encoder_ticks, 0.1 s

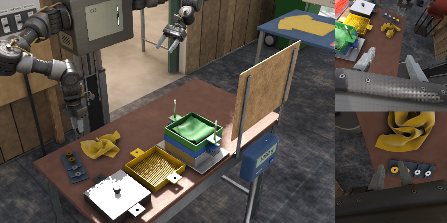R joints 92 58 -121 130 -65 -19 63, 361 -360 124, 3 0 -100, 100 9 3, 31. L joints 96 66 -96 138 -34 13 83, 386 156 357, 5 -81 -58, -100 -7 0, 71. Torso joints 828. Base. Camera 1528 -982 1049, -58 60 -55, 71 70 1
3096,2703,670,3526,1304,1831,2767,31,3141,2802,959,3617,1661,2193,2991,71,828,0,0,2048

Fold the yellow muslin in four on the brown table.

3060,2680,668,3534,1314,1786,2896,31,3141,2802,959,3616,1661,2194,2990,71,828,0,0,2048
